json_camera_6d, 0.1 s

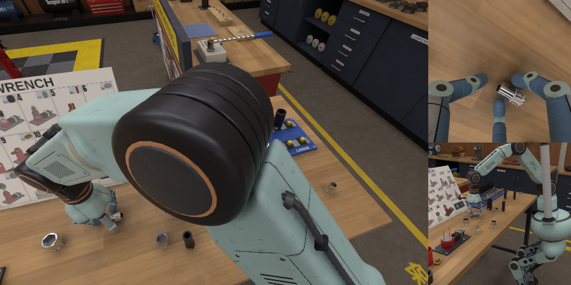R -293 207 556, 0 65 76, 94 -25 22, 37, tips 0 -27 147, 23 14 146, -23 13 146. Base. Camera 565, 0 -66 -75
{"arm": {"position": [-0.293, 0.207, 0.556], "rotation": [-0.333, -0.714, 0.616, 0.943, -0.250, 0.220], "gripper": 0.037, "thumb": [0.000, -0.027, 0.147], "index": [0.023, 0.014, 0.146], "middle": [-0.023, 0.013, 0.146]}, "base": [0.000, 0.000, 0.000]}

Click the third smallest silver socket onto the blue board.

{"arm": {"position": [-0.293, 0.209, 0.558], "rotation": [-0.333, -0.714, 0.616, 0.943, -0.250, 0.220], "gripper": 0.037, "thumb": [0.000, -0.027, 0.146], "index": [0.023, 0.014, 0.146], "middle": [-0.023, 0.013, 0.146]}, "base": [0.000, 0.000, 0.000]}
